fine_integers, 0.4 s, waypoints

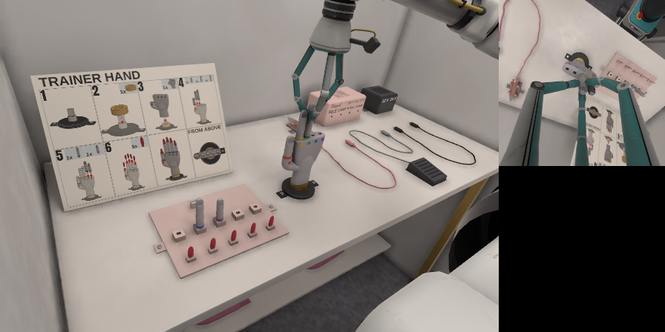R 540 -319 227, 2 4 -100, 4 100 4, 12, tips 0 -10 198, 11 7 198, -11 7 199. Camera 68 182 525, 67 -48 -56, -54 -84 8
54004,-31928,22703,669,31205,588,1176,0,-1032,19757,1135,694,19844,-1135,678,19851

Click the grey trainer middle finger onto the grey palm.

54022,-31938,21549,662,31244,585,1176,0,539,19181,-1480,-617,18657,1431,-624,18688
